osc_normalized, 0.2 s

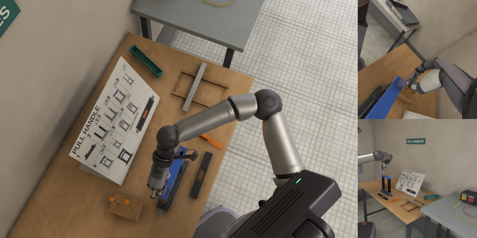R 344 106 293, -10 3 -99, -48 88 7, 23, tips 17 24 103, 18 55 105, 5 65 106, -8 34 55. Base. Camera 166 187 1349, 29 -23 -93, -60 -80 1

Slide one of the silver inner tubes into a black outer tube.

[0.000, 0.000, -0.091, 0.000, 0.000, 0.000, 0.81, 0.000, 0.000, 0.000, 0.000, 0.000, 0.000, 0.000, 0.000, 0.000, 0.000, 0.000, 0.000, 0.000, 0.000, 0.000]
